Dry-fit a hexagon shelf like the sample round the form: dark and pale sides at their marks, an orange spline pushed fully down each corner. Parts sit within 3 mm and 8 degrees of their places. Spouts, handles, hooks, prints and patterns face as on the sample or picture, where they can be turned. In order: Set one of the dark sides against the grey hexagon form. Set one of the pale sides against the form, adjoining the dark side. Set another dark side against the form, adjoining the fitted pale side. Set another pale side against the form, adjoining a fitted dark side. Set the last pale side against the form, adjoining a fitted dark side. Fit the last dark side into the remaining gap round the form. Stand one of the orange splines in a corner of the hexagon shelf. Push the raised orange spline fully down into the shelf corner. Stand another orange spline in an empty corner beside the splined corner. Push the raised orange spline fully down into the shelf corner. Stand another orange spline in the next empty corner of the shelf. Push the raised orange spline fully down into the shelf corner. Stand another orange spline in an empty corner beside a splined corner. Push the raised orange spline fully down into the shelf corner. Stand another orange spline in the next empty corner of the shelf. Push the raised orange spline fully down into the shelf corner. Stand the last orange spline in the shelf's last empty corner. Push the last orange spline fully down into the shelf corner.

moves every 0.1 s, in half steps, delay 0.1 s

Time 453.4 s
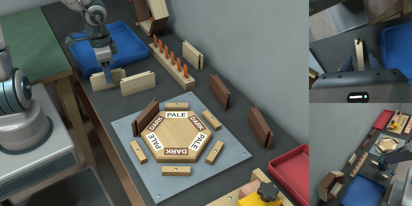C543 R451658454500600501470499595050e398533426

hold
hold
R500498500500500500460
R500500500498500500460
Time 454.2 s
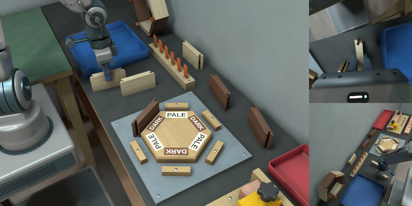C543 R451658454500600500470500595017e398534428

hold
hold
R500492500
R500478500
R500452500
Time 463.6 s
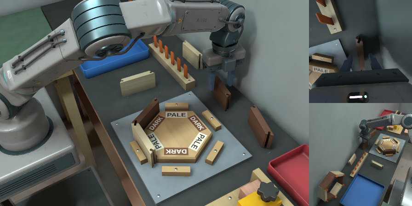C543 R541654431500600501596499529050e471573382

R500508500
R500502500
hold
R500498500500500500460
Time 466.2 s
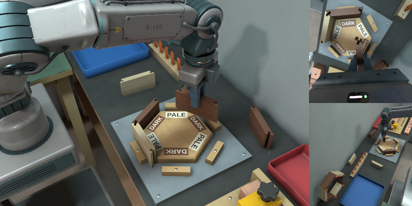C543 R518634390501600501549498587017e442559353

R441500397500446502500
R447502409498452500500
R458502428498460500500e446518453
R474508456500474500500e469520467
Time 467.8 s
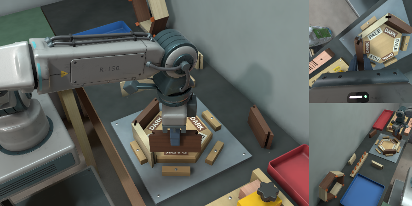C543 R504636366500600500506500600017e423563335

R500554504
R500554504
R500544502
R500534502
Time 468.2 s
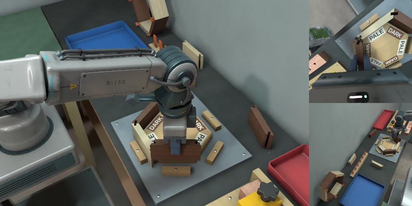C543 R504647367500600500506500600017e425567333

R500526500
R500524500
R500518500502500500500
R500512500
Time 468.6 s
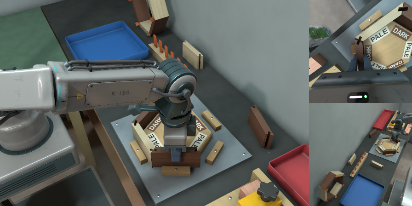C543 R504653367500600500505500600017e427569332

R500506500
hold
hold
R500500500
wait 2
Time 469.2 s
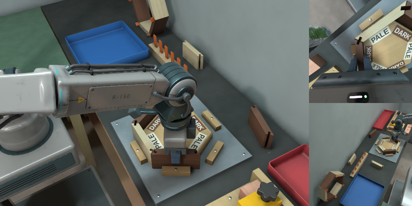C543 R504654366500600501505499600017e427569332

hold
R500500500500500500517
hold
hold
hold
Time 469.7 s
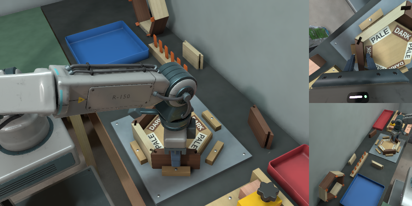C543 R504654366500600501505499600034e427569332

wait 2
R500492500
R500480502500500500516
R500456502
R500438502
R501446510500502498500
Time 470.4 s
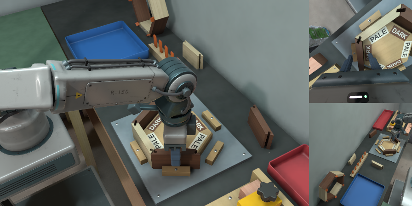C543 R504650367500600501505499600050e426568333

R504468526500506498500
R509486559502514498500
R514494590502522498500
R517500612502528498500
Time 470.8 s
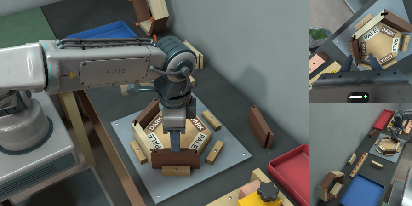C543 R505642370501600501509499600050e426563337

R518500622502532496500e550478554
R517500626504532494500
R517500626504532496500
R517500626504532496500
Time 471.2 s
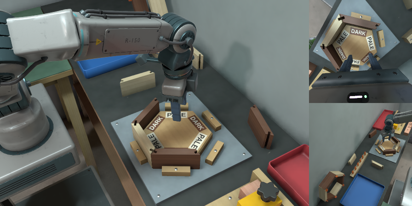C543 R508642397504600503532496595050e436558348

R517498628504532496500
R517498628506532495500
R519498628506532497500
R519500626506532497500
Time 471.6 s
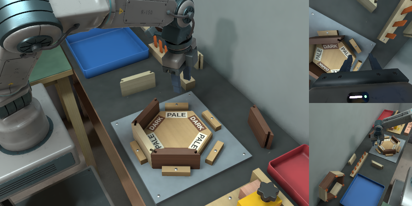C543 R512642424508600505553492585050e447555364

R519500626506532497500
R517500626506532497500
R517500628506530497500
R517500626506530497500
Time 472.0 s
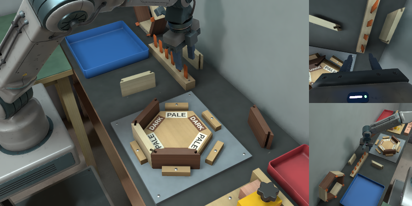C543 R516642451511599507571488570050e457556382

R518500624506530497500
R517506610506528497500
R512516591506524497500
R509520559504516496500e521526540
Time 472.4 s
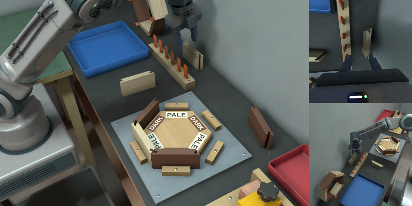C543 R519642476514599508584484553050e464561401

R503520530e519522516
hold
R500504502502500500500
hold
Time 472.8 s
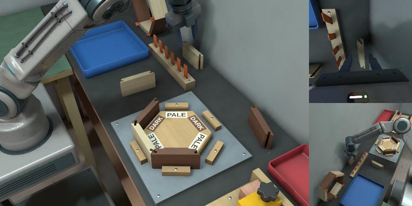C543 R520646485515598509587482546050e468565407

hold
hold
hold
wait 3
R505500492
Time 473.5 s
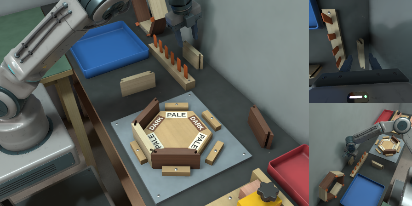C543 R520646485515598510587482546050e468565406

R509504489498502500500
R509518487
R507534493e517522493
R504544496e525534488
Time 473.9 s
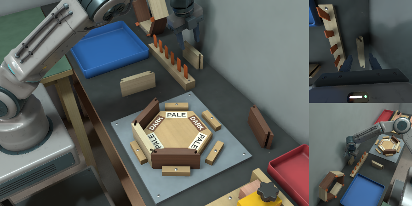C543 R522648483516598509587482545050e468566406

R502546498
R498534500
R498520502
R500510500
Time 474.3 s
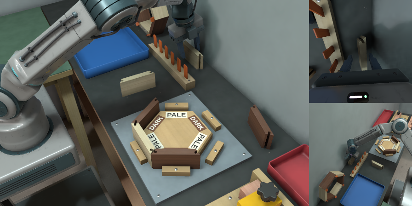C543 R522656482516598509587482545050e472571404

R500504500
hold
R500498500500500500460
R500500500500500500460
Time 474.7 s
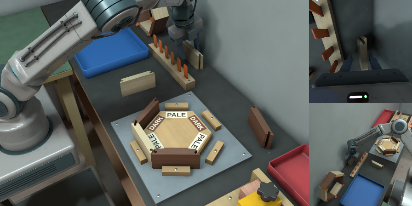C543 R522657483516598509587482545050e472571405

R500500500500500500460
R500500500500500500483
R500500500
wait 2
R500492500
R500478500
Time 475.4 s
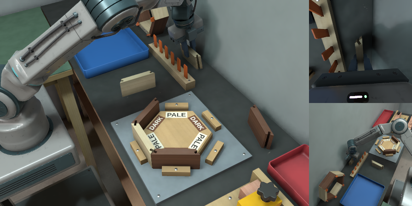C543 R522657483516598509587482545017e472571405

R500448500
R500422500
R500408500
R501412494498498502500
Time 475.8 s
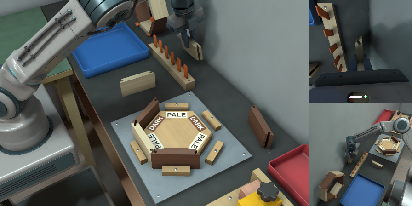C543 R522645483516598509587482545017e470568404

R496438478498492502500
R490466457496482502500
R482488424494468501500
R477496398492456503500
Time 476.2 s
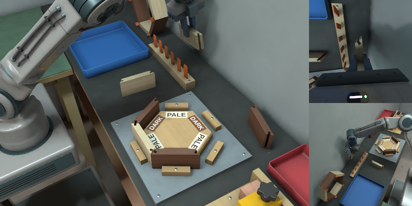C543 R521634478515599508584483551017e466563400

R472500379490448505500
R470500375489446507500
R470500375489444507500
R471500373491444507500
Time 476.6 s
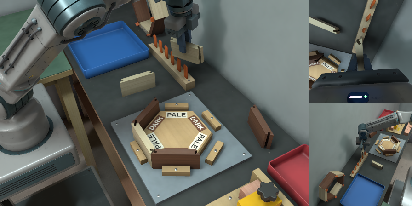C543 R516634455510599506562489578017e460559381

R471500373491446507500e460510402
R470500375493446507500e460518404
R473502389493452507500e463518419
R478504408496460506500
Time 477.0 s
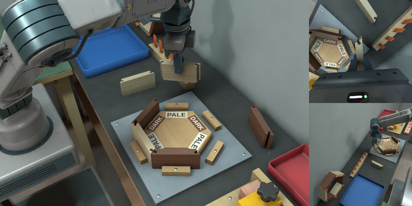C543 R510634428504600503527496596017e451561361

R487508441498474504500
R495512469498486502500
R499510490
hold
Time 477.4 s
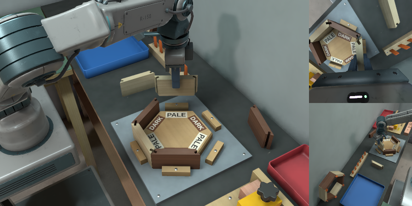C543 R507635414501600501506499600017e446564351

hold
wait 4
R500504502500500502500
R502510504500498504500
R502526502
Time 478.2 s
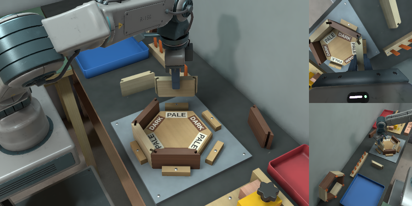C543 R506636414501600500506499600017e446564351

R500542498
R498554498
R498554498
R500544498
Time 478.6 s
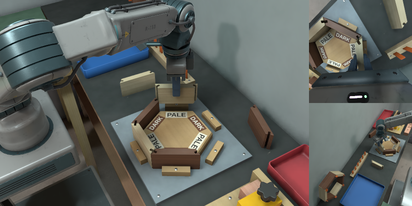C543 R507642414499600500505500600017e449567351

R498532500
R500526500e509516493
R500524500
R500520500
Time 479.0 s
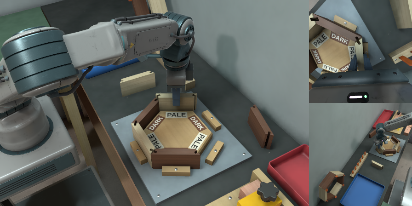C543 R507651414499600500505500600017e451570350

R498512502
R500506500
R500504500
hold
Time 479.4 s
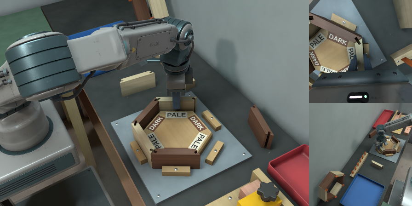C543 R507654414500600500505500600017e452571350

hold
R500500500500500500500
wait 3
R500500500500500500517
hold
hold
